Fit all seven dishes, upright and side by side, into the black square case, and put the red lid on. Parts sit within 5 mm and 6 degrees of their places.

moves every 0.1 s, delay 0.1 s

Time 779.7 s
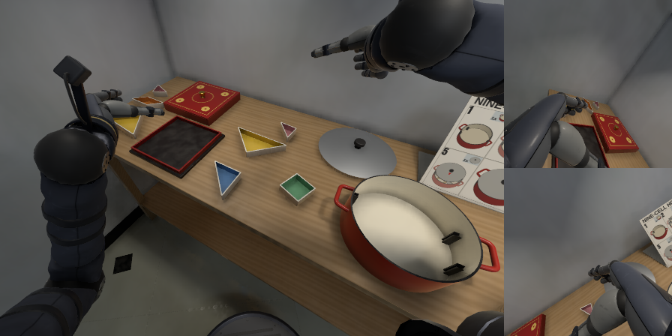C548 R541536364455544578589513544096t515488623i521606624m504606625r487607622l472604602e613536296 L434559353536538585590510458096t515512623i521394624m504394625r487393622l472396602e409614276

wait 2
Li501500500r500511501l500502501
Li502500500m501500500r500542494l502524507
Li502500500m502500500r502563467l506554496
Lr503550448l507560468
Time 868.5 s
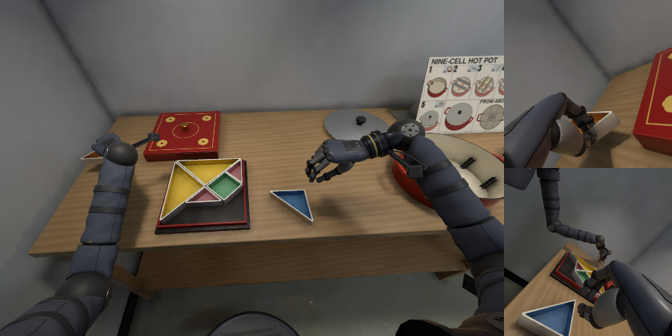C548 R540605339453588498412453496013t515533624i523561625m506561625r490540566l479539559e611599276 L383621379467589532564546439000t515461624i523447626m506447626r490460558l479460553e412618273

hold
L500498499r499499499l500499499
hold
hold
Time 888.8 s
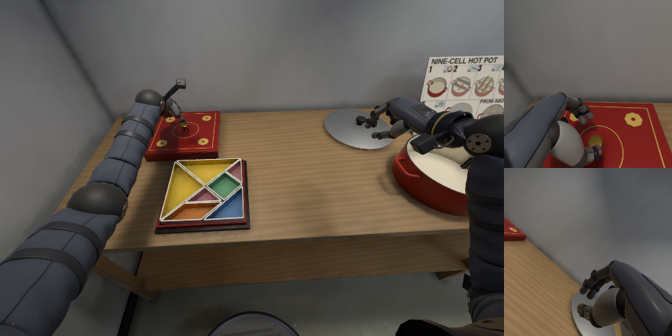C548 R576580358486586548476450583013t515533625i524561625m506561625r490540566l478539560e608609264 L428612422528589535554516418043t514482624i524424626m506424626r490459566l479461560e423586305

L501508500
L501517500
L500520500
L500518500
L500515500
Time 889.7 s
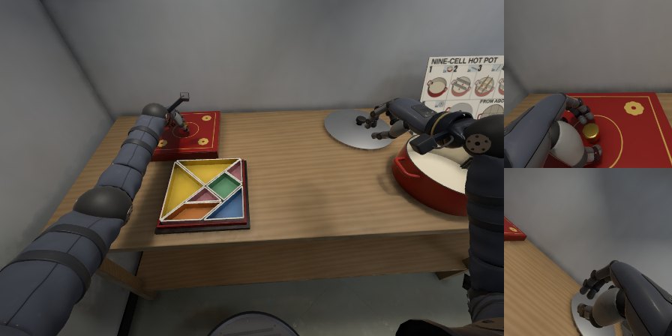C548 R576580358486586548477450583013t515533625i524561625m506561625r490540566l478539560e608609264 L428623422528589535554516417043t514482624i524424626m506424626r490459566l479461560e424588304

Lt501494500i500505500m500505500
Li500506500m500506500
Lt500494500i500506500m500506500
Lt500496500i500506500m500506500
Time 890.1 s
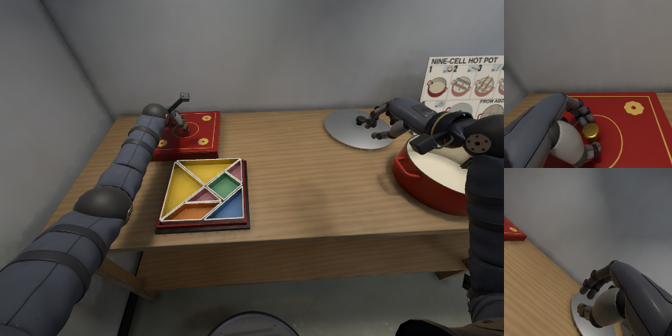C548 R576580358486586548477450583013t515533625i524561625m506561625r490540566l478539560e608609264 L428623422528589535554516417033t515477624i524429626m506429626r490459566l479461560e424588304

Lt500496500i500506500m500506500
Lt500499500i500506500m500506500
Lt500501500i500506500m500506500
Lt500494499i500504499m500503499
Lt501482495i499508497m500507496r500500497l500500498
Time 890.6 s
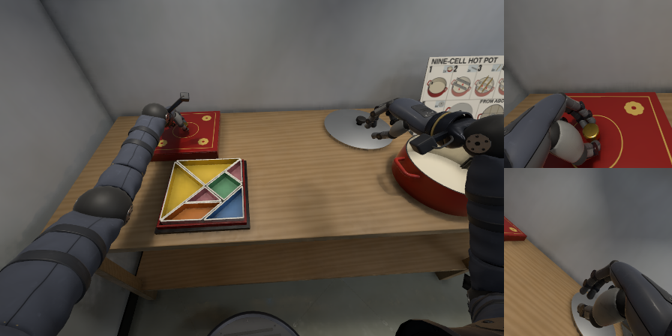C548 R576580358486586548477450583013t515533625i524561625m506561625r490540566l478539560e608609264 L428623422528589536554516418025t515476625i524436626m506436626r490459566l479461560e424588304

L501500499t503471490i498512495m500511494
Lt503471490i498513495m499513494r500500497l501500497
L500496500t503472490i497515495m499514494r500500497
L500492500r500500497l501499497
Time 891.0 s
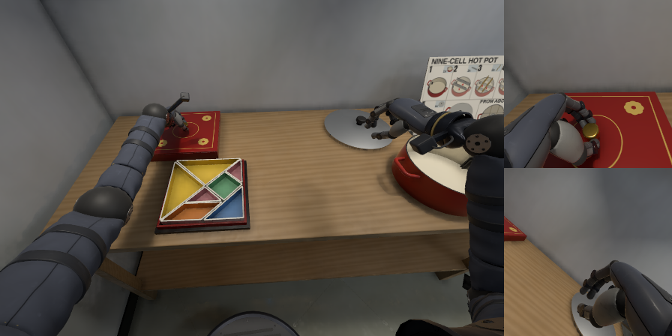C548 R576580358486586548477450583013t515533625i524561625m506561625r490540566l478539560e608609264 L428623422528589535554515417022t515473624i524436625m506436625r490459563l479461557e424588304

L500486500r500500497
L500480500i498514495r500500497l500500498
L500474499l500500498
L500473499r500499497l500500498
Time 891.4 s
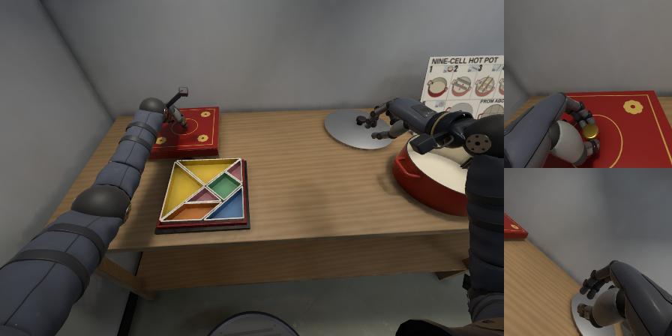C548 R576580358486586548476450583013t515533625i524561625m506561625r490540566l478539560e608609264 L428616422528589535554516418022t515473624i523437625m506436625r490460559l479460554e423587304

L500477500
L500484500
L500491499t503471490r499499499l500499499
hold
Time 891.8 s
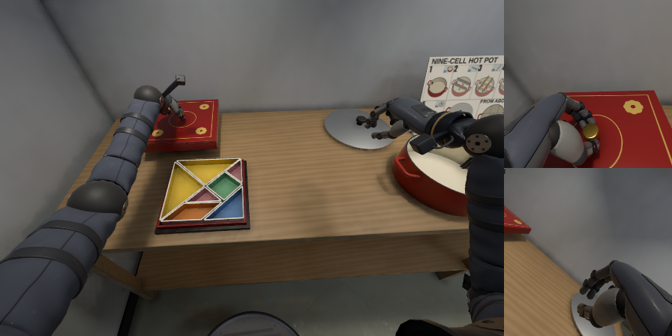C548 R576580358486586548477450583013t515533625i524561625m506561625r490540566l478539560e608609264 L428610422528589535554516417022t515473624i523437625m506436625r490459557l479460552e423585305

hold
L500491500r500499499l500499499
L501483498
L504479490e491502497
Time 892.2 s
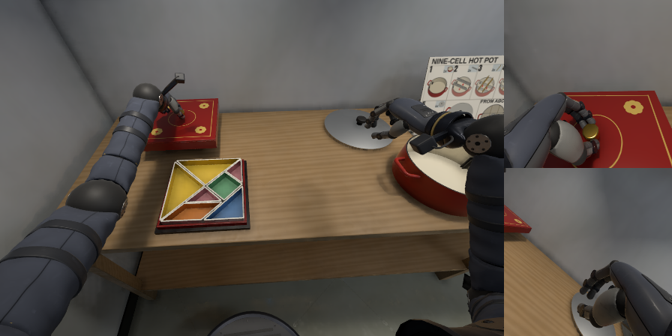C548 R576580358486587548476450583013t515533625i524561625m506561625r490540566l478539560e608609264 L429606422528589535554516417022t515473624i523437625m506436625r490457556l478458551e423584305

Re497502501 L507480480499500499500
L512485469
L516490460499501499500
L518495455498501499500
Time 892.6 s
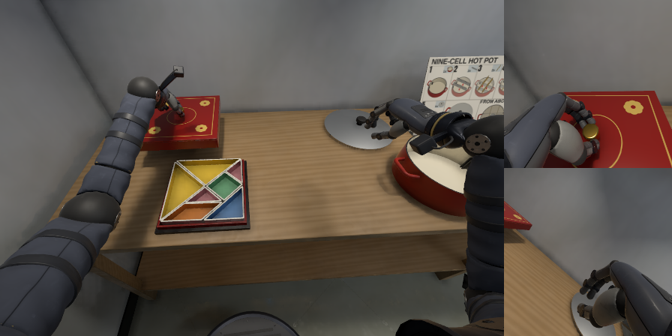C548 R576580358486586548476450583013t515533625i524561625m506561625r490540566l478539560e607609264 L433601412529589535554515417022t514473624i523437625m506436625r490457556l478458551e418589302

L519497454
L520498453498501499500
L519499453498501498500
L519499453
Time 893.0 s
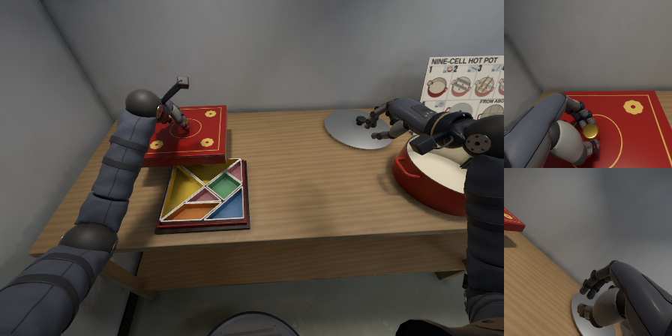C548 R576580358486586548476450583013t515533625i524561625m506561625r490540566l478539560e607609264 L442600389530589533554512417022t514473624i523437625m506436625r490457556l478458551e414604290

L519499453498500499500e495517482
L519499453497501499500
L519500454
L519502455498501499500
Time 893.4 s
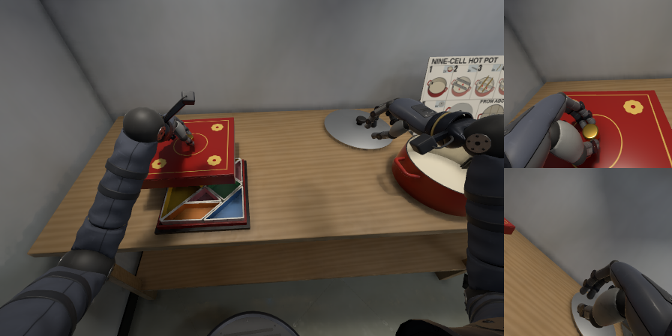C548 R576580358486586548476450583013t515533625i524561625m506561625r490540566l478539560e607609264 L451600368532590531553510416022t514473624i523437625m506436625r490457556l478458551e413612282

L517504458498500498500
L514507465
L511511474
L506513486
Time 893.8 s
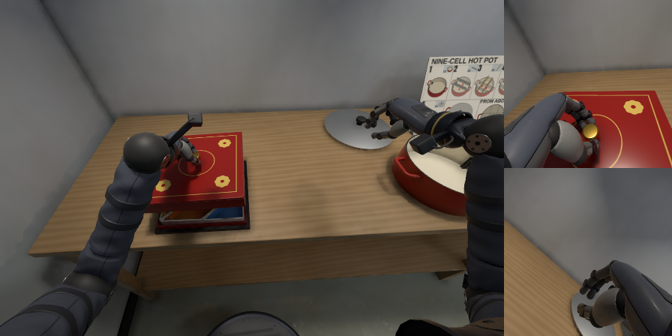C548 R576580358486586548476450583013t515533625i524561625m506561625r490540566l478539560e607609265 L456602354533590530554508416022t514473624i523437625m506436625r490457556l478458551e414617276

L502513495
L500508499499501500500t505471489
hold
hold
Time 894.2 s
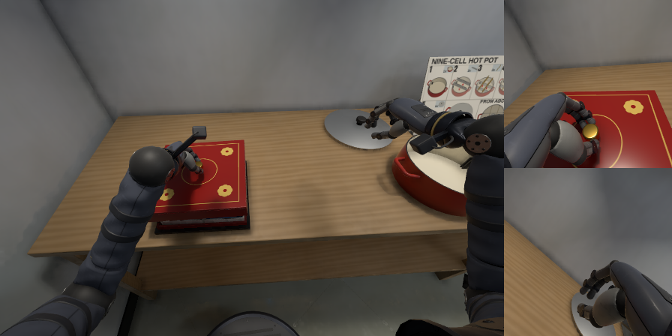C548 R576580358486586548476450583013t515533625i524561625m506561625r490540566l478539560e607609264 L457607352533590529553507416022t515473624i523437625m506436625r490457556l478458551e414620271

hold
hold
L500502499
L500506499499500499500
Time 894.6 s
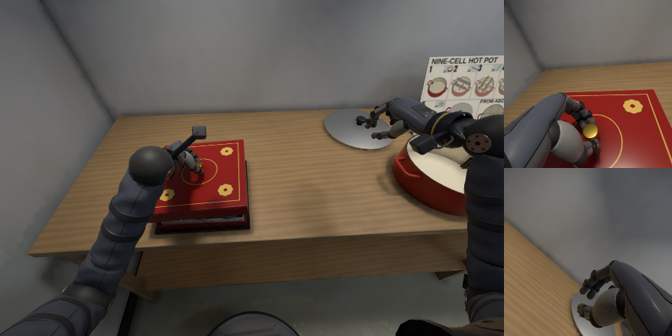C548 R576580358486586548477450583013t515533625i524561625m506561625r490540566l478539560e607609264 L457607352533590529553507415022t515473624i523437625m506436625r490457556l478458551e414620271

L500507499
L500505499e496501497
L500507499e496501496
L500509499e498502494
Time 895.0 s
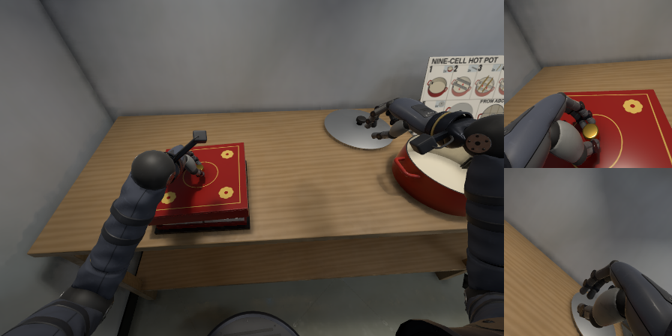C548 R576580358486586548477450583013t515533625i524561625m506561625r490540566l478539560e607609265 L457611351534590528553506415022t515473624i523437625m506436625r490457556l478458551e413621269

L501507498
L502504497
L504503496
L505502495501500501500
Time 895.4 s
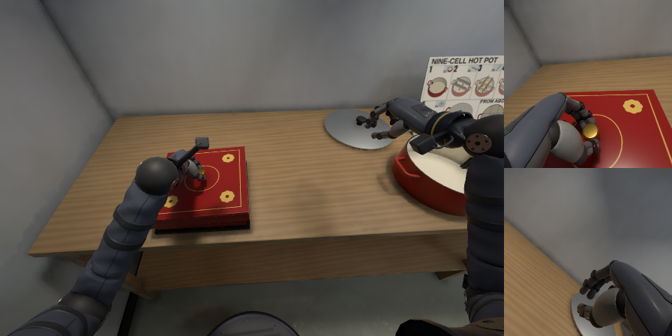C548 R576580358486586548476450583013t515533625i524561625m506561625r490540566l478539560e607609264 L458614351534590528553506415022t515473624i523437625m506436625r490457556l478458551e413622267

L504502496501500502500
L503503497502500502500
L501505498502500502500
L501506498502500502500
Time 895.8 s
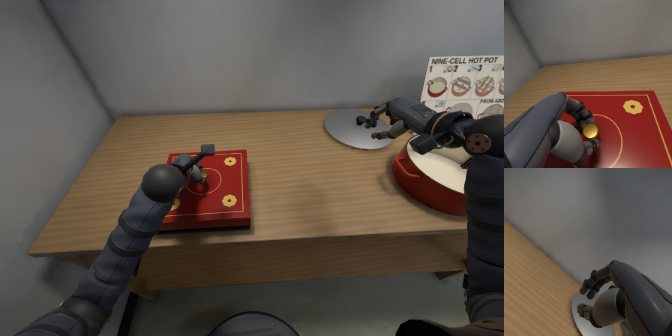C548 R576580358486586548477450583013t515533625i524561625m506561625r490540566l478539560e607609264 L460617349531590530553509416022t515473624i523437625m506436625r490457556l478458551e414623265

hold
L500500499
hold
hold
L499501500
